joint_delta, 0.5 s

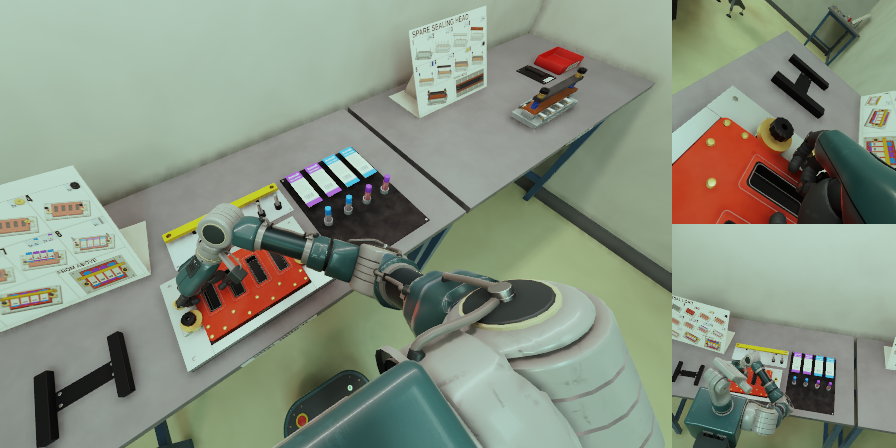R joints 33 11 -49 87 59 -76 -48, 451 119 911, -1 1 -100, -9 100 1, 28, tips 16 17 107, 16 77 107, 6 44 73, -10 41 62, -21 39 57. Torso joints 832. Base. Head -30 56. Camera 115 -37 1541, 48 -28 -83, -50 -87 0

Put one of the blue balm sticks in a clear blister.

R516502506530506472530501t499500500i500500500m500500500r500499503l500501502 B500500500 E501499
